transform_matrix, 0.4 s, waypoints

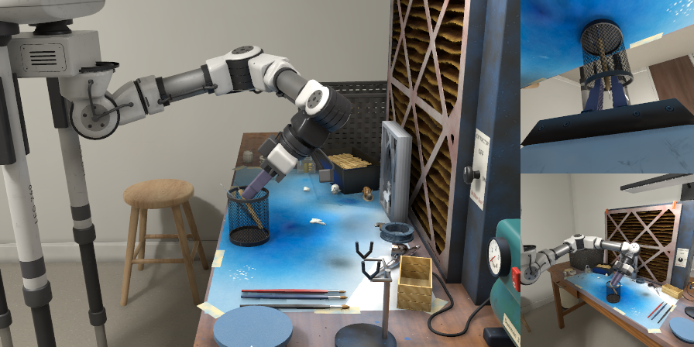R 598 -212 99, -66 13 -74, -19 -98 0, 16. Camera 657 -1242 475, -4 95 -31, 100 3 -3
matrix: 0.731 -0.190 -0.655 0.598 -0.143 -0.982 0.125 -0.212 -0.667 0.002 -0.745 0.099; gripper: 0.016

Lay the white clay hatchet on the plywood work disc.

matrix: 0.741 -0.199 -0.641 0.606 -0.156 -0.980 0.123 -0.214 -0.653 0.009 -0.757 0.114
